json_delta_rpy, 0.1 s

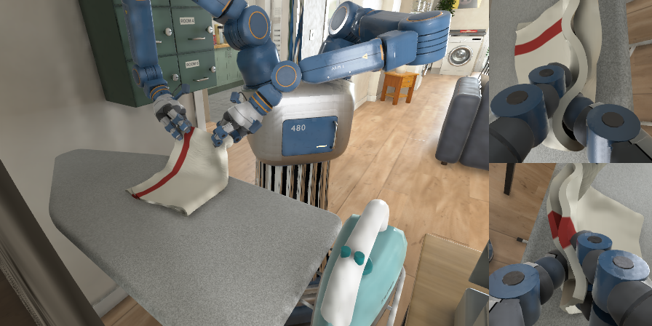R 213 -398 992, 64 44 -63, 76 -50 42, 0, tips 0 -10 117, 17 8 120, -16 9 120. L 309 -285 989, -5 -72 -69, -59 58 -57, 0, tips 0 0 114, 21 -8 119, -15 -34 117. Camera 958 -319 1254, -88 11 -46, 15 99 -4

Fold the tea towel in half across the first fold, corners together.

{"right": {"position": {"x": 13.6, "y": -8.0, "z": 2.8}, "rotation": {"roll": 2.6, "pitch": 3.0, "yaw": -0.1}}, "left": {"position": {"x": 12.1, "y": -9.7, "z": 3.5}, "rotation": {"roll": 1.3, "pitch": 1.7, "yaw": 0.9}}}
